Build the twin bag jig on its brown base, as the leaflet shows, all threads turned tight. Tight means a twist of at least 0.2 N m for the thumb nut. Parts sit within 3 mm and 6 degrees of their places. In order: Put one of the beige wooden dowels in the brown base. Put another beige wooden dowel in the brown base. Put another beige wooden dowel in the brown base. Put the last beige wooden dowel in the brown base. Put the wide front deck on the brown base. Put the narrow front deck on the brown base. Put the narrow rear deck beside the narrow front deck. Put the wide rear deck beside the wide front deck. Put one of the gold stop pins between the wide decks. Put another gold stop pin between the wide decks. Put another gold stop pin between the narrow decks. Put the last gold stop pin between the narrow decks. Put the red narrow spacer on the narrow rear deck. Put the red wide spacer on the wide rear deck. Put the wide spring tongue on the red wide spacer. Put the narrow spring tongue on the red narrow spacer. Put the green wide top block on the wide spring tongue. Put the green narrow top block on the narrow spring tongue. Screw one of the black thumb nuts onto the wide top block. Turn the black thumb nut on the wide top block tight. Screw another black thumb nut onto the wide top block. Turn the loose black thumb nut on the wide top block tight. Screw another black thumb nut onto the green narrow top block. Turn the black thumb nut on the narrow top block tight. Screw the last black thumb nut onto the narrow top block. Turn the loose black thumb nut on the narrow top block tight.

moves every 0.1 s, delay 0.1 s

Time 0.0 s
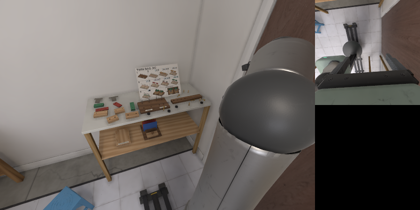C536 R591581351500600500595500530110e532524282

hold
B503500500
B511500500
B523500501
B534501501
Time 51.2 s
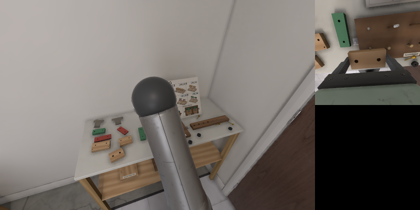C536 R501653385500600500596500529103e499540315

R513504511501499499500
R506503504
R502501501500500500500
hold
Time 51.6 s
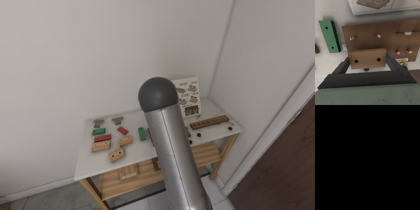C536 R507654390500600500596500530103e500541317

hold
hold
R500501500
R500502500
R500503500
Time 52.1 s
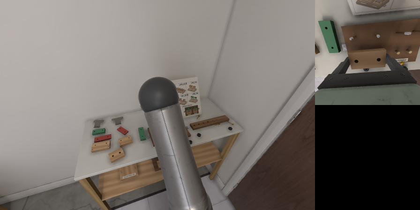C536 R507655390500600500596500530103e500542318

R499504500
R499505500
R500505499
R501504499
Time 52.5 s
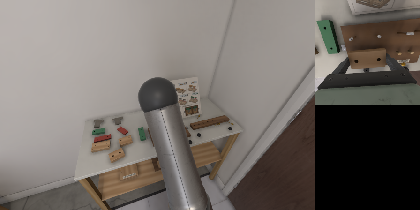C536 R506657390500600500596500530103e499542319

R500504500
R500505500
R500505500
R500505500
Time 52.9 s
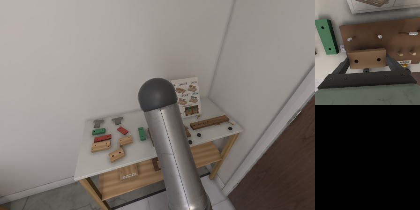C536 R506659389500600500596500530103e499543320

R500505500
R500504500
R500504500
R500505500
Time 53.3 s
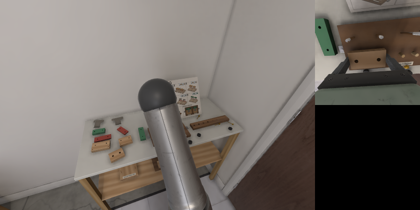C536 R506661390500600500596500530103e499544321

R500505500
R500503500
R500502500
hold
hold
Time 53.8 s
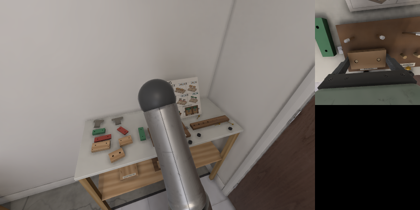C536 R506662389500600500596500530103e499545321

R500500500
hold
hold
hold
R500500500500500500510
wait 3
R500498500
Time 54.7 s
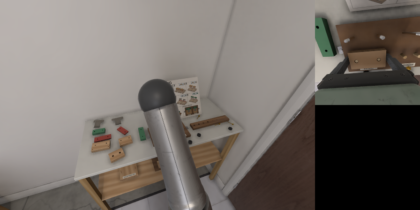C536 R506662389500600500596500530110e499545321

R500493500
R499487500
R496480498
R488480494500499500500
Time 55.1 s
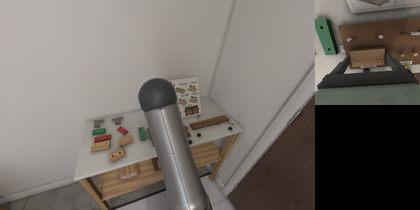C536 R505655389500600500595500530110e499542318

R475488487500497500500
R463497481499496500500
R457502479500495500500
R456504478500495500486
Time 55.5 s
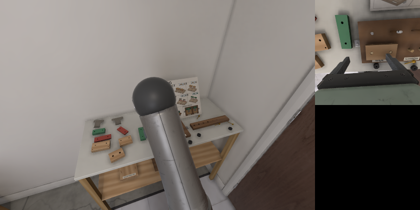C536 R491654382500600500594500535110e495539311

R456503477500495500500
R456503477500495500500
R455503477500495500500
R455504477500495500500e482502487
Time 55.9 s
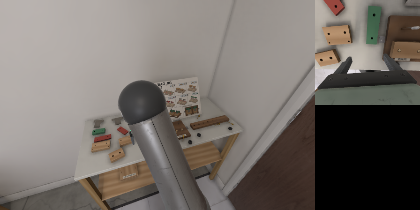C536 R471655372500600500591499542096e489538305

R455504477500496501500e481503487
R455503478500495501500
R455503478500495500500
R459504479499496500500
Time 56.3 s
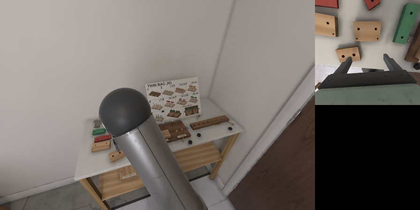C536 R448657360500600500587500549096e481540299

R468503483499496500500
R480501489
R490501495
hold
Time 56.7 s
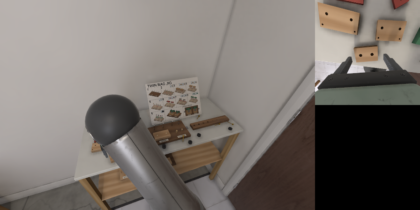C536 R440658356500600500586500552096e477542297

R500500500
hold
R500502500
R500507500
R500513500
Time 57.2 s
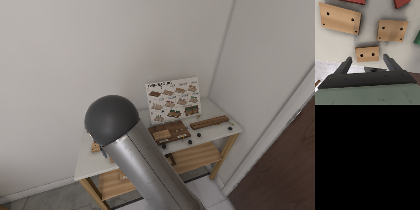C536 R440660356500600500586500552096e477542298

R500517501
R500518501
R500513500
R500507500
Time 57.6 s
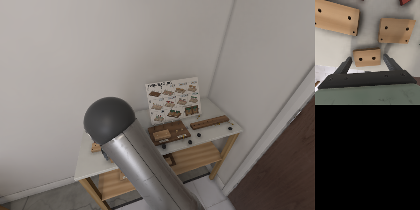C536 R440666357500600500586500552096e474545301

hold
hold
R500500500501499500472
hold
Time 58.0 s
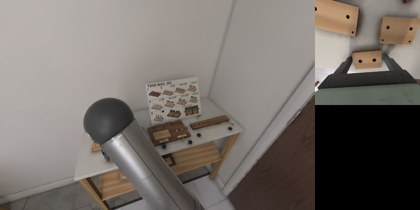C536 R440667357500600500586500552096e474546301

R500500500500500500500
hold
hold
hold
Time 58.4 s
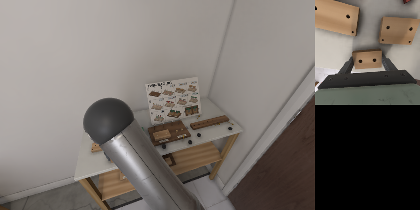C536 R440667357500600500585500552079e474546301

R501491500
R505482502
R515474507500501500500
R526471512500502500500
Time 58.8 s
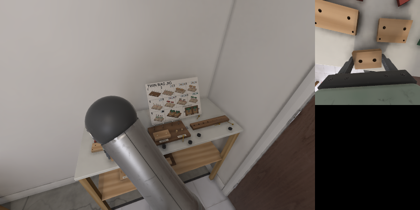C536 R445658359500600500586500551079e478542299

R537477516500503500500
R543488519499503500500
R547495521499504500500e516496508
R548498521500504500500
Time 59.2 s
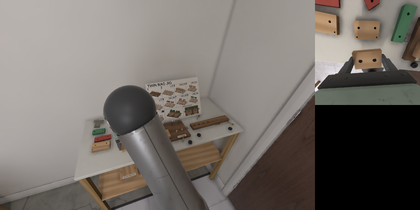C536 R465653367499600499589501546079e487537301

R547499521500503499500
R548500522500503499500
R548500522500504500500
R548500521500504500500
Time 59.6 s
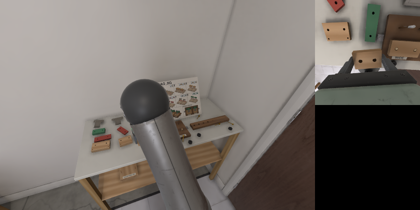C536 R486653377500600499591500542079e494537307

R548500521500504500500
R548500522501504500500
R548500522501503499500
R547500521500503499500e511507518
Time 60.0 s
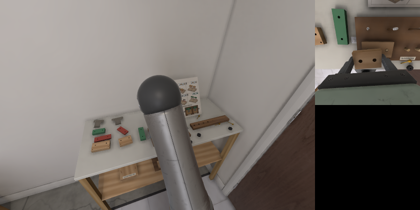C536 R508653386500600500593500537079e501539314

R547500521500504500500e512508519
R548500521500504500500e515509520
R548500521500504500500e517510520
R544501520500503500500e516511520
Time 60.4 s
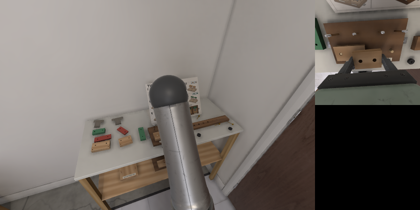C536 R527653394500600499595500532079e508543323

R532503515501502500500
R519504509
R508502504500501499500
R503500501
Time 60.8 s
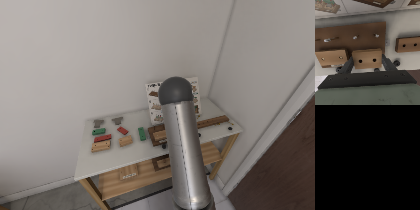C536 R537655399500600500596500529079e512546328

hold
hold
R499500500
R499501500
R499502500
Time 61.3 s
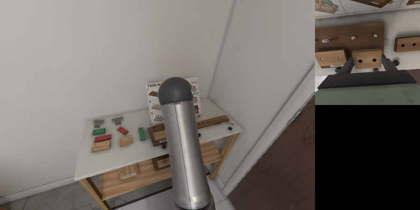C536 R537655399501600500596500529079e512546328

R500504500
R500505500
R500505500
R500505499
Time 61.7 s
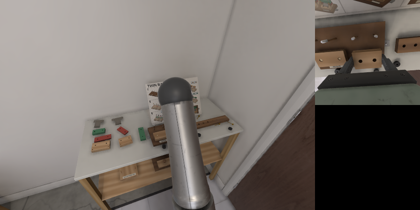C536 R537657399501600500596500529079e512547329

R500505499500499500500
R500505500
R500504500
R500504500
